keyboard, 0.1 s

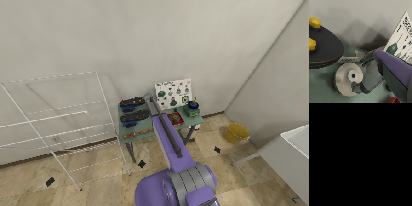R -25 796 788, 0 100 0, 39 0 92, 57, tips 15 11 122, 24 83 123, 6 84 123, -9 32 78, -19 32 70. Base. Camera 881, 0 70 71, 100 0 0

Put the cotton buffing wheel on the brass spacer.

> a1 f10 x4 thumb 0 3 0 index 0 -2 0 middle 0 -4 0
